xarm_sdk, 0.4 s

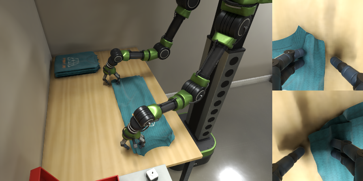R 619 -181 841, -13 -1 -99, -97 19 13, 49, tips 0 -34 146, 12 33 147, -12 33 146. L 615 394 841, -12 -2 -99, 99 -10 -12, 49, tips 0 33 145, 12 -33 147, -12 -33 147. Base. Camera 777 963 1716, -22 -74 -64, -96 28 1
right.set_servo_cartesian([618.7, -181.2, 841.2, 172.7, -2.1, -100.7])
right.set_gripper_position(333)
right.move_thumb(0.0, -33.7, 145.5)
right.move_index(11.5, 32.8, 146.7)
right.move_middle(-11.5, 32.8, 146.4)
left.set_servo_cartesian([614.8, 394.4, 840.6, -173.0, 1.6, 84.3])
left.set_gripper_position(329)
left.move_thumb(0.0, 33.4, 145.2)
left.move_index(11.5, -32.5, 146.9)
left.move_middle(-11.5, -32.7, 146.8)
base.move(0.0, 0.0, 0.0)

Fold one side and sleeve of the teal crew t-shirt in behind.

right.set_servo_cartesian([618.4, -180.7, 837.8, 172.4, -2.2, -100.7])
right.set_gripper_position(266)
right.move_thumb(0.0, -28.6, 145.4)
right.move_index(11.5, 27.8, 146.8)
right.move_middle(-11.5, 27.8, 146.4)
left.set_servo_cartesian([613.6, 394.2, 836.8, -172.3, 1.8, 84.4])
left.set_gripper_position(265)
left.move_thumb(0.0, 28.6, 145.4)
left.move_index(11.5, -27.5, 146.9)
left.move_middle(-11.5, -27.7, 146.8)
base.move(0.2, 0.0, 0.0)
